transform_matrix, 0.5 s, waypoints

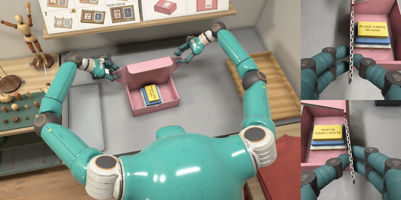R 591 -151 971, -3 74 -67, 100 7 3, 0, tips 0 -9 146, 12 8 147, -12 9 148. L 566 152 961, 6 -74 -67, -100 -6 -3, 0, tips 0 9 146, 12 -9 147, -12 -9 147. Base. Camera -192 150 1944, 51 -11 -85, -20 -98 1
right matrix: -0.065 0.997 -0.033 0.591 0.668 0.068 0.741 -0.151 0.742 0.026 -0.670 0.971; gripper: 0.000; thumb: 0.000 -0.009 0.146; index: 0.012 0.008 0.147; middle: -0.012 0.009 0.148
left matrix: 0.017 -0.998 0.061 0.566 -0.673 -0.057 -0.738 0.152 0.740 -0.028 -0.672 0.961; gripper: 0.000; thumb: 0.000 0.009 0.146; index: 0.012 -0.009 0.147; middle: -0.012 -0.009 0.147
base: 0.000 0.000 0.000

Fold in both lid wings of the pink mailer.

right matrix: 0.130 0.974 0.184 0.579 0.651 -0.224 0.725 -0.149 0.748 0.026 -0.664 0.970; thumb: 0.000 0.010 0.135; index: 0.012 -0.006 0.140; middle: -0.012 -0.007 0.139
left matrix: 0.213 -0.938 0.274 0.553 -0.636 -0.346 -0.690 0.149 0.741 -0.027 -0.671 0.959; thumb: 0.000 -0.012 0.135; index: 0.012 0.009 0.139; middle: -0.012 0.006 0.140
